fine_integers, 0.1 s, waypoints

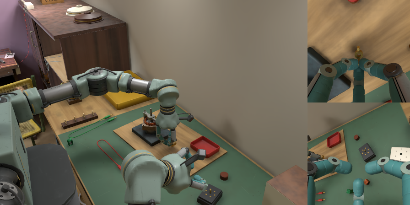R 519 -270 228, 71 34 -62, -33 -61 -72, 24, tips 0 -20 133, 17 10 132, -17 10 132. L 625 92 47, 0 -1 -100, 9 -100 1, 0, tips 0 9 146, 6 -4 147, -4 -2 145. Base. Camera 201 -777 804, 34 79 -51, 91 -41 -4
51894,-27033,22838,-22223,8241,-8089,2360,0,-1997,13280,1715,976,13221,-1712,974,13220,62460,9234,4715,31323,1434,-53,0,0,873,14611,634,-410,14655,-443,-235,14521,0,0,0

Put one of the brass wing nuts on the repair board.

51855,-27018,22862,-22332,8098,-8168,2330,0,-1949,13286,1743,985,13236,-1740,983,13236,62449,9194,4093,31312,1436,-50,32,100,-227,14011,-466,890,13755,-6,-19,14285,2,-21,-1
